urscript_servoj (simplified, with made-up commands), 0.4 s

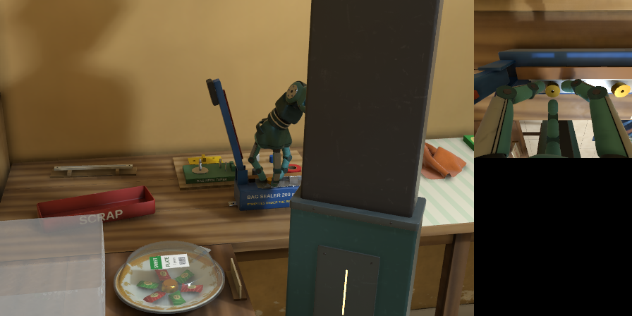R joints -46 5 87 30 -65 128, 303 303 86, -1 -1 -100, 2 -100 1, 33, tips 0 -25 152, 21 12 152, -22 12 153. Torso joints 829. Base. Camera -1249 -185 834, 86 33 -39, 36 -93 1
servoj([-0.8015, 0.0788, 1.5160, 0.5302, -1.1289, 2.2385])
rq_move(198)
set_thumb([0.000, -0.025, 0.152])
set_index([0.021, 0.012, 0.152])
set_middle([-0.022, 0.012, 0.153])
set_torso([0.829])
set_base([0.000, 0.000, 0.0000])

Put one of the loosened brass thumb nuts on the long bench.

servoj([-0.8001, 0.0830, 1.4878, 0.5376, -1.1057, 2.2215])
rq_move(197)
set_index([0.021, 0.012, 0.153])
set_middle([-0.022, 0.013, 0.153])
